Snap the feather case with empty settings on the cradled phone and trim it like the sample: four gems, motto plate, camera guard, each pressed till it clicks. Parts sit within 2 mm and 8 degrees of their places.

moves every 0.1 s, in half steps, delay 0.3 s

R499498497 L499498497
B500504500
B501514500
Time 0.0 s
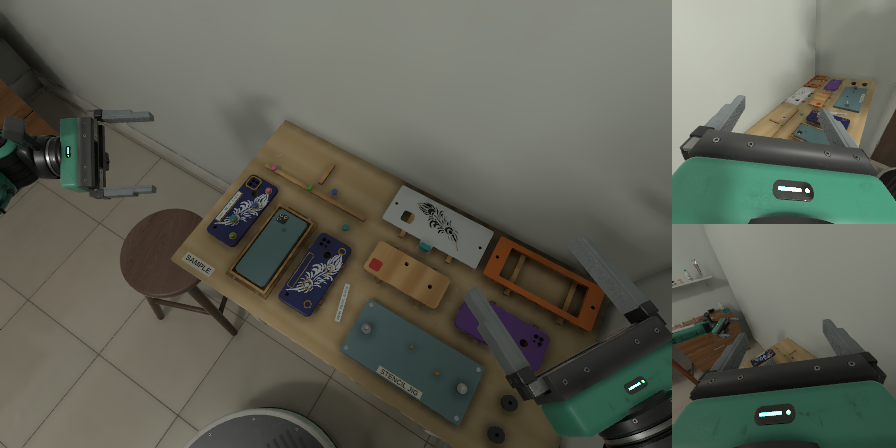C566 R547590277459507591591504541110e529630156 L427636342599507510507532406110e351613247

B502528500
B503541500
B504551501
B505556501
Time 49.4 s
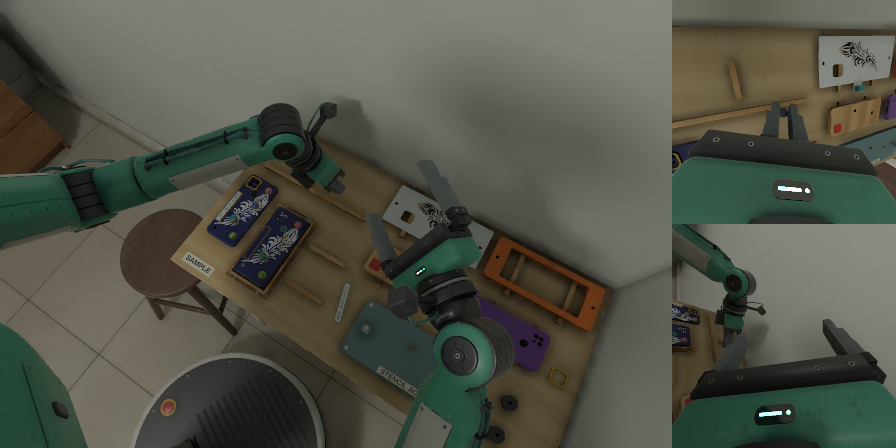C566 R522619311469503595536408514110e505659182 L502681349542591495564466431013e392652328

R493508478526506414500 L508450445447494500500e537512481
R496508478525508413500 L507452442447494500500
R495508479523508412500 L509454441447494500500
R495508479520508412500 L509454441448494501500
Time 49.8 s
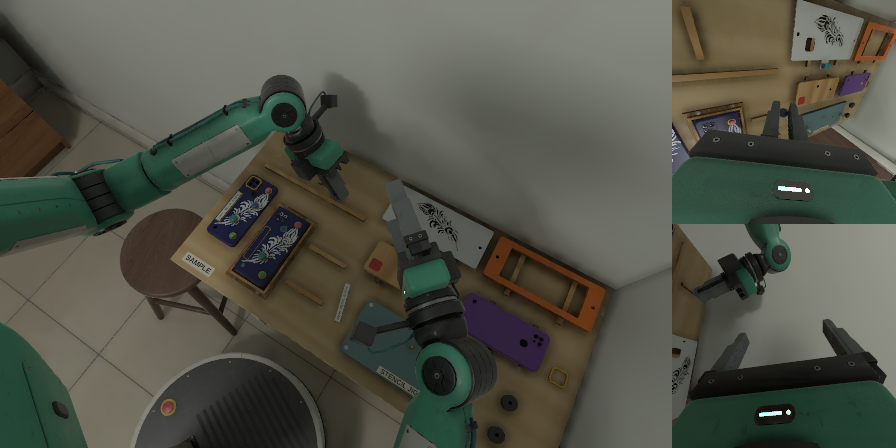C566 R521621307475501597473404494110e506660174 L503670338542583463568444452013e399654325

R493508478521510411500 L510456439448494501500
R493508478520510410500e516492462 L511458437448494499500
R493508478517510410500e519488465 L511458437448494499500
R495508479514510411500e525484464 L512460436447494500500
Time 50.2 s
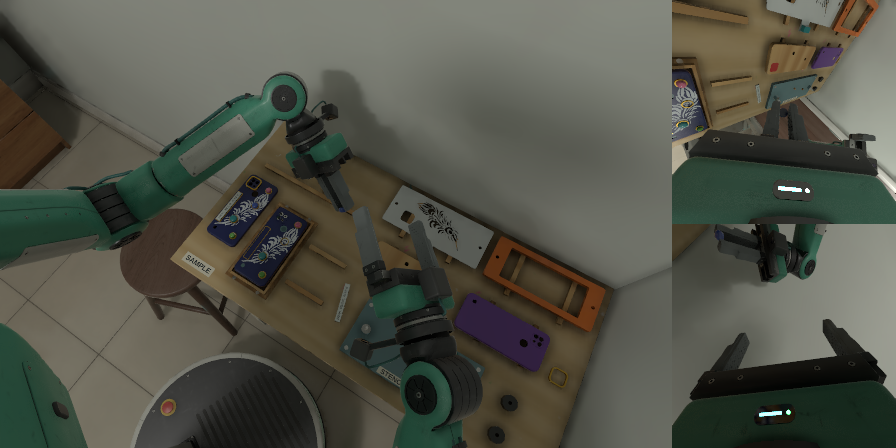C566 R520623304481500598420442484110e509658165 L505660326544563436570431481013e404657318

R495508479514510411500e530480462 L514462432447494500500
R495508479514510411500e529480464 L516466434450494500500
R493508478511510409500 L517470435451494501500
R493508478507510411500 L521474437457496500500
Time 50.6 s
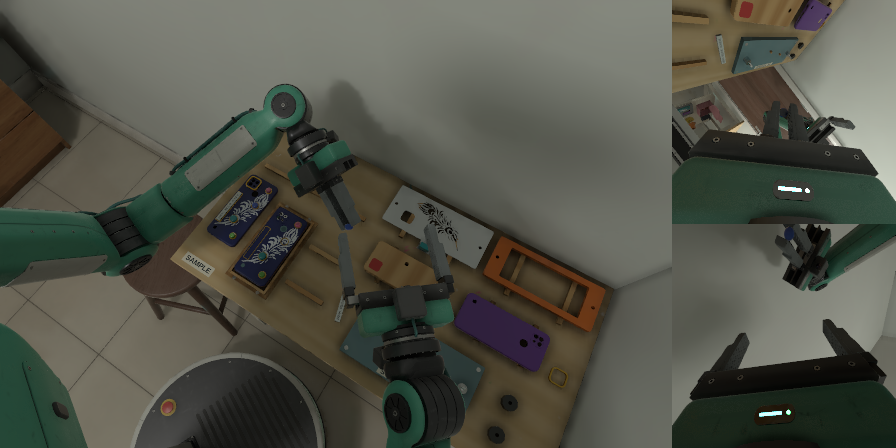C566 R519625300487499599401498487110e512657159 L507653314547538420570429508013e407661309

R493508481505512410500 L521480440469496499500e519510436
R493508481507512411500 L520484449481498499500e517506449
R492508480504510411500 L515490460e514504468
R493508481503510410500 L511494473
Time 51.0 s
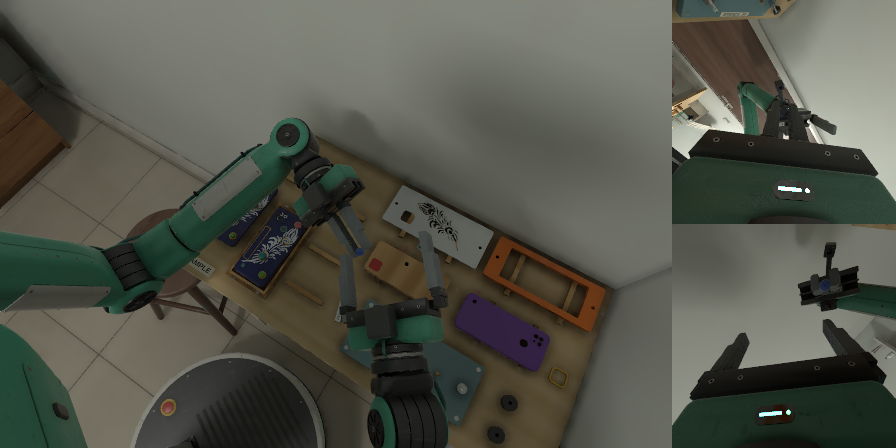C566 R518628295494498600427568497110e516653151 L512646299551505414569438537013e411665291

R497510483500512411500 L505496486
R501516484498514407500 L497492493
R508520481496516406500
R516522477494518402500
